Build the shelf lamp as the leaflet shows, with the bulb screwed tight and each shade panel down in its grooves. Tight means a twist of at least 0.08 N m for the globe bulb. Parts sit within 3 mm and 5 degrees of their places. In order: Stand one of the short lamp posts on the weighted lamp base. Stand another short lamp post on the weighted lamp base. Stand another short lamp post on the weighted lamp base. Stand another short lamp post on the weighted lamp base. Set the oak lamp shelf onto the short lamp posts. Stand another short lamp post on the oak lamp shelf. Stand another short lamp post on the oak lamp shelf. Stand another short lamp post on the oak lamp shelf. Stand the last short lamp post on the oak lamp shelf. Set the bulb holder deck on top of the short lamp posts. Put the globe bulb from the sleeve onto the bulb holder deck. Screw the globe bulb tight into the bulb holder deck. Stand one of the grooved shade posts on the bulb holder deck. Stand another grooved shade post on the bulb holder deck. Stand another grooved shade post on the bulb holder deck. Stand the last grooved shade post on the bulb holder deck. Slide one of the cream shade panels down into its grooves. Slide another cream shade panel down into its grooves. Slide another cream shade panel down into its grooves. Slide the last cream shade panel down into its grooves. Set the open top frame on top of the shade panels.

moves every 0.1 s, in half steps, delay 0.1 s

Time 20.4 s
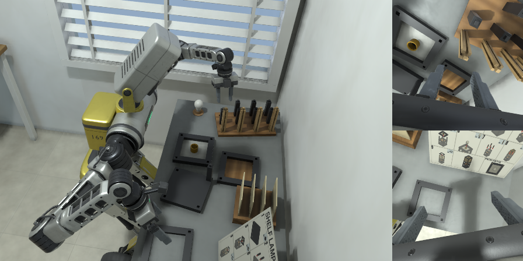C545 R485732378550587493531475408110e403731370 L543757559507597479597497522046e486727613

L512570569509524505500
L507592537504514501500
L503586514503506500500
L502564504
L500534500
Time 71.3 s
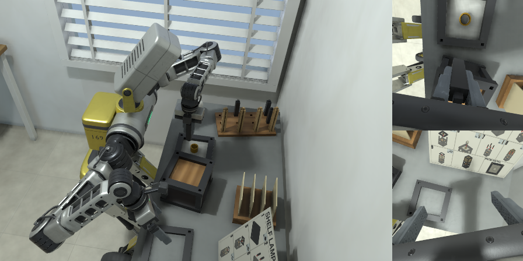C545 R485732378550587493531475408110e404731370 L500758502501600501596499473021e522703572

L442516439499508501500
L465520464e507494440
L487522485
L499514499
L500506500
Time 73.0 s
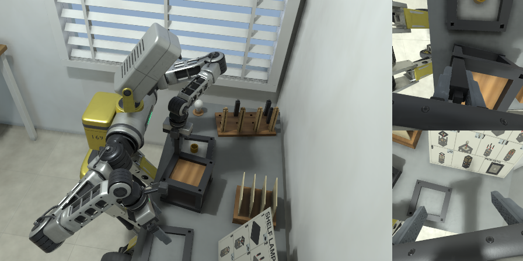C545 R485732379550587493531475408110e404731370 L491766492500600500595500468021e528704553

hold
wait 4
L500500500500500500525
hold
hold
hold
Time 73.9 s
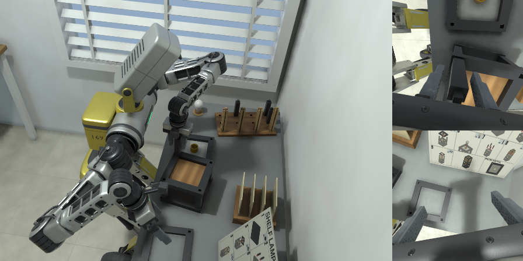C545 R485732378550587493531475408110e404731370 L491766492500600500595500468046e528704553

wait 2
L500476500
L500448500
L504424504499496499500
L514414511499492499500
L542432529497480497500
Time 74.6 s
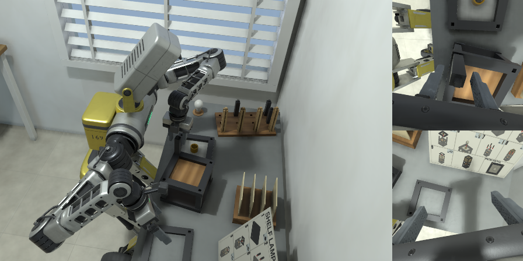C545 R485732378550587493531475408110e404731370 L491757492500600499595499469046e526699555

L571460548493468496500
L586488560491460495500
L591506564493458493500
L592514565493456493500e461532593
L592514565491456492500e456530587
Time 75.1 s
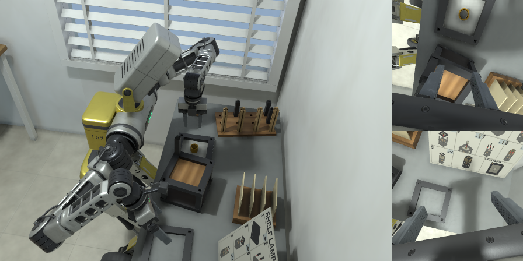C545 R485732378550587493531475408110e404731370 L511748506506600494600494501046e517702583

L594514564491456492500
L594514564491456492500
L595514565491458492500
L594514567491458492500
L594512564491456492500
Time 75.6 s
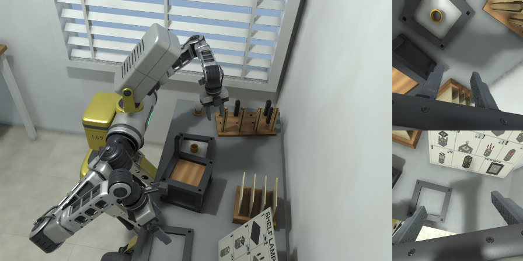C545 R485732379550587493531475408110e404731370 L535751524516598489591489540046e506711599

L594512564493456493500
L595512565491456492500
L594514567491456492500e486506512
L594512567491456492500
L592510565491456492500
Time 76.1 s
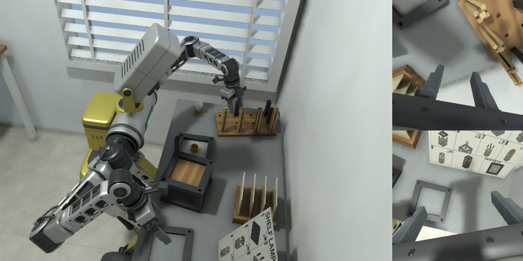C545 R485732379550587493531475408110e404731370 L560755542526596490567489574046e501714603

L592512565491456492500
L594512567491458492500
L595512565491458492500
L594512564491456492500
L594512564491456492500
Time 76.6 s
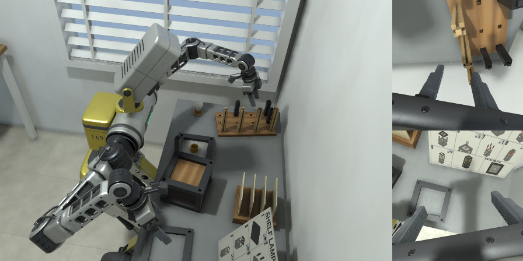C545 R485732378550587493531475408110e404731370 L584758561535593495532493594046e505717601

L594512564491458492500
L592518563491458492500e537500461
L582528556491462492500
L555536535496474493500
L523544514
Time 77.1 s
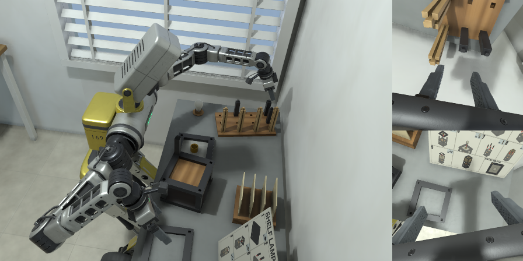C545 R485732378550587493531475408110e404731370 L606763578541591502495500600046e514719592

L507530501500498497500
L503510497
hold
hold
hold
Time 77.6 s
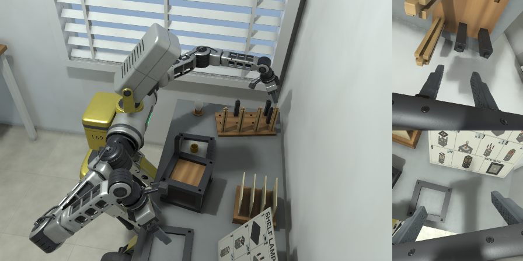C545 R485732378550587493531475408110e404731370 L608768578543590503493500600046e514720592

hold
L501516499
L500532497
L500548497500498503500
L501556499
L501560499
